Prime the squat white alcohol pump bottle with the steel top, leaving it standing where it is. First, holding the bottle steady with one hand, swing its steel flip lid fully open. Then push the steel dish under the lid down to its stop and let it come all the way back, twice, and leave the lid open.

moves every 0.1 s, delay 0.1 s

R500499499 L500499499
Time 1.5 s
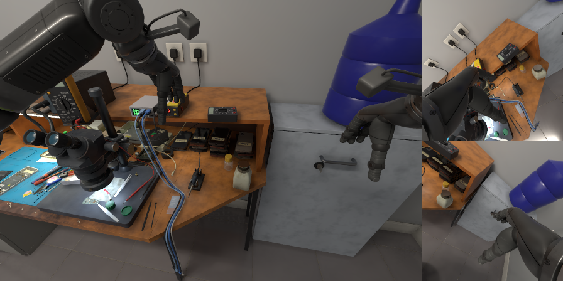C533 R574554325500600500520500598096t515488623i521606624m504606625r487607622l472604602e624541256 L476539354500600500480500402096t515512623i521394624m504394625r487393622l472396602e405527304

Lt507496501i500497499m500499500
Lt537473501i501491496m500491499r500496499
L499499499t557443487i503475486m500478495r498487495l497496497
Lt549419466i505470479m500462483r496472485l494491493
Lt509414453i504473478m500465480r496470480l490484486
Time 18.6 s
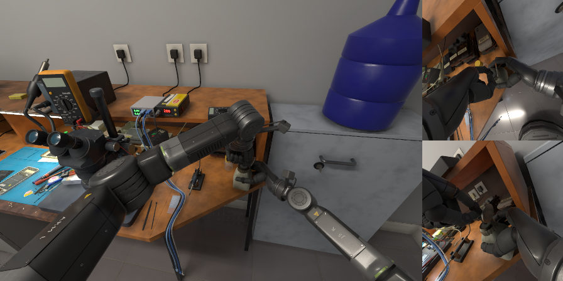C533 R525615375409530528525486596050t521515624i524576625m504583625r488580622l472577609e593603267 L524599360501596471499471404000t532422594i528390621m505460564r490463559l478463555e453565319

Li502500500
R500506499t500519497i498489498m500494499r500497500l501499500 L498511499
R500503499t500501500i500499500m500499500r500499500l500499500 L498507500i503500500
R500500499t500499500i500501500m500501500r500501500l500501500 L498500501
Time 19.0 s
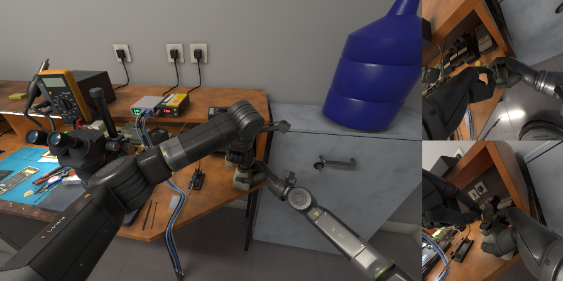C533 R525615375409530528525487596051t521514624i524577625m504583625r487581622l472577609e593602267 L524599360501596471500471404000t532422594i528390621m505460564r490463559l478463555e453565318

R499496498t500499500i500501500m500501500r500502500l500502500 L498491501
R499494498t500499500i500502500m500502500r500502500l500503500e509487504 L498484499i502498500
R499494498t500498500i500502500m500502500r500503500l500503500e507489503 L499479497i501498499e503483501
R499494498t498491500i499509500m500508500r500508500l500511500e503494502 L499475494i499500500e499478502
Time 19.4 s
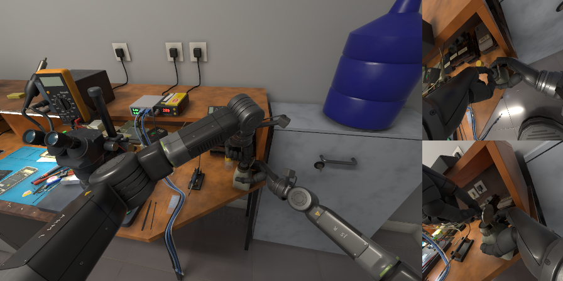C533 R524614374409531527525488596055t521512625i525579625m504585625r487583622l472579609e596599267 L523596359500594467500467406000t532422594i531390622m505460564r490463559l478463555e454562317

R499496498t496488500i498513500m500513500r500513500l500514498e500499501 L498476491i498500500e497477502
R502496498t496485500i497515500m500516500r500516500l500515496e501500499 L498480488e494480501
R506496497t496485499i498517500m500513500r500515500l501509496e503500496 L498484484e492482501
R513494494t498488498i498513499r500510499l501507497e507500493 L498488480e490484501
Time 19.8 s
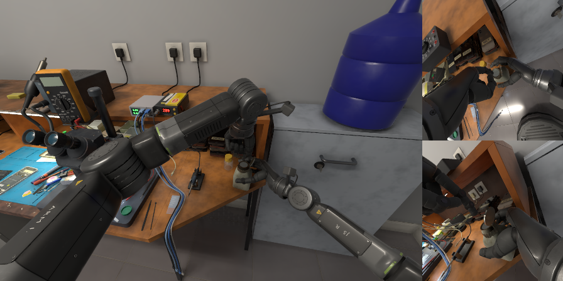C533 R525612374409531527525488596081t518499625i523592625m503599626r487596622l472593608e597597267 L523587356500594466500466406000t532422594i529390622m505460564r490463559l478463555e452554318

R519492492l500507496 L498490478e490484500
R526489490l499507496 L498492477e490485500
R532486489t500499500r500501500l499505497 L498492477e492488500
R534484489 L498493478e494493500
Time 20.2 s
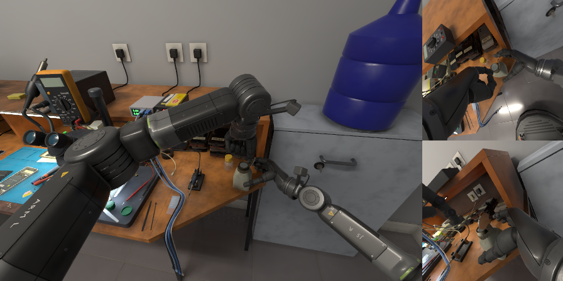C533 R534609371409531527525488596096t516488623i521605624m503606626r487606621l473601604e604597262 L522583347500594466500466406000t532422594i529390622m505460564r490463559l478463555e447546319

R530481491 L498493480
R523482492 L498494483
R518483493 L498495486e496493499
R514486495 L498496489e497491499
